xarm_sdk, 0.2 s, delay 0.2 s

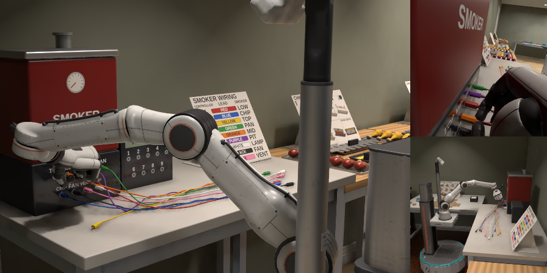R 800 107 92, 49 -27 -83, -4 -96 29, 0, tips 24 55 154, 26 77 156, 9 62 97, -14 57 86, -30 57 78. Base. Camera -614 939 522, 71 -68 -18, -69 -72 0
arm.set_servo_cartesian([800.0, 107.3, 91.9, 160.9, -28.9, 7.2])
arm.set_gripper_position(0)
arm.move_thumb(24.5, 55.0, 154.2)
arm.move_index(26.4, 77.3, 155.8)
arm.move_middle(9.1, 62.0, 97.0)
arm.move_ring(-13.9, 57.5, 86.4)
arm.move_little(-30.1, 57.1, 77.9)
base.move(0.0, 0.0, 0.0)

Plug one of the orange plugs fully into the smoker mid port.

arm.set_servo_cartesian([802.3, 105.6, 93.0, 160.8, -29.0, 7.2])
arm.move_thumb(25.5, 64.3, 149.2)
arm.move_index(28.2, 67.7, 151.0)
arm.move_middle(9.2, 62.0, 90.3)
arm.move_ring(-13.8, 59.1, 80.1)
arm.move_little(-30.3, 58.6, 73.8)
